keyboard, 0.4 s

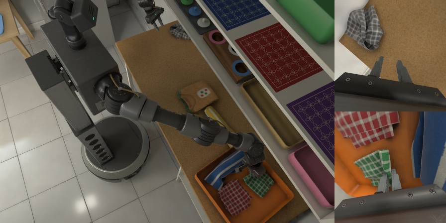R 482 1302 277, 26 95 -18, -53 30 79, 9. L -20 1239 1229, 41 91 -9, -58 18 -80, 37. Base. Camera 2175, 2 90 44, 100 -2 0

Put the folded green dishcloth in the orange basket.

R> a2 r2 w2 z13
